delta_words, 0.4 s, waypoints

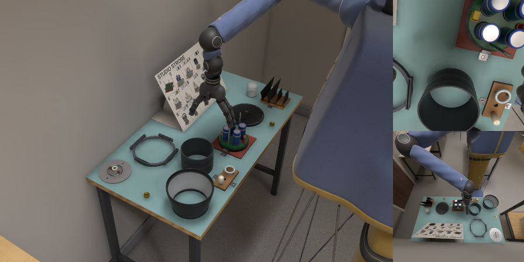R 66 1126 1418, 0 100 0, 92 0 -39, 152, tips 0 -92 176, 15 90 178, -15 91 178. Base. Camera 2070, 0 65 76, 100 0 0

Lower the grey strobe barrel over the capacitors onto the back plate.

R left 20 down 18 near 37 cw 35t500500500i500500500m500500500 B500500500
